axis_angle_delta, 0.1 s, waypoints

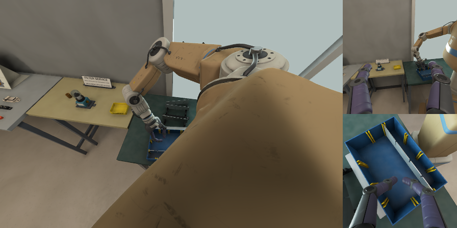R 230 -247 87, -51 6 -86, 12 99 0, 10, tips 0 -13 146, 0 13 146. L 343 358 503, 33 -94 -7, -94 -33 -3, 126, tips 0 75 146, 0 -74 147. Base. Head -58 56. Camera 52 -58 710, 30 -48 -83, -85 -53 0

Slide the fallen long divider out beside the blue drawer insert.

right position: 1.9 -1.2 0.0; rotation: -0.05 -0.29 -0.96 9.1; gripper: 1.0; thumb: 0.0 0.0 0.0; index: 0.0 0.0 0.0
left position: 0.0 0.0 0.0; rotation: 0.72 -0.69 0.07 0.1
base: 0.0 0.0 0.0
head: 0.1 -0.1
